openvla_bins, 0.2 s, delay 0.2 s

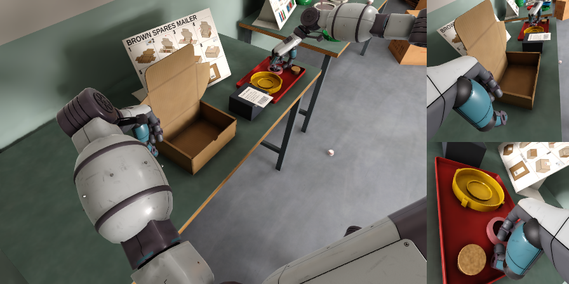R 321 -348 1350, 0 68 73, -98 16 -14, 0, tips 24 45 132, 28 70 134, 8 54 87. L -163 5 778, 27 65 71, -1 74 -68, 32, tips 21 -32 153, 30 -84 155, 6 -84 155. Base. Camera 1540, 0 -68 -74

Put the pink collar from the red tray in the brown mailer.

128 117 116 128 128 128 0 127 127 129 127 129 129 128 128 127 128 128 128 128 128 128 68 128 128 128 128 128 128 128 128 128 128 128 128
